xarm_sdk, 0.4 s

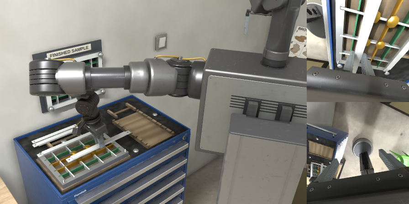R 488 12 497, 0 0 -100, 0 -100 0, 110. L 148 577 75, 17 -10 -98, 56 83 1, 20. Base. Camera -797 114 850, 85 22 -49, 26 -96 3
right.set_servo_cartesian([488.2, 12.2, 496.9, -179.9, 0.0, -0.1])
right.set_gripper_position(850)
left.set_servo_cartesian([147.7, 577.0, 74.8, 179.3, 11.2, 146.0])
left.set_gripper_position(151)
base.move(0.0, 0.0, 0.0)

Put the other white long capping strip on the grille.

right.set_servo_cartesian([488.5, 11.7, 497.0, -179.9, 0.0, -0.1])
left.set_servo_cartesian([75.8, 561.5, 65.3, 180.0, 10.2, 146.5])
left.set_gripper_position(0)
